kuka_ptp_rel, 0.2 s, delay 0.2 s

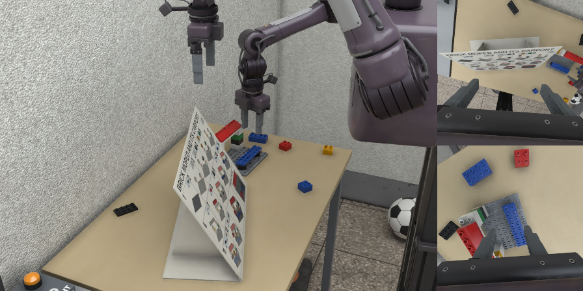R joints 72 71 -92 101 -72 -10 62, 422 -365 118, 0 0 -100, -84 54 0, 49. L joints 152 -4 -138 90 -35 62 -172, 482 -11 446, 0 0 -100, 0 -100 0, 110. Torso joints 877. Base. Camera 183 1153 902, 20 -85 -48, -98 -22 -1

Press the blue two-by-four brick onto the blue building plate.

R: PTP_REL {A1 1.19, A2 1.58, A3 -2.87, A4 -2.91, A5 2.37, A6 1.57, A7 8.44}
L: PTP_REL {A1 0.05, A2 0.09, A3 0.01, A4 0.13, A5 0.00, A6 -0.07, A7 0.00}
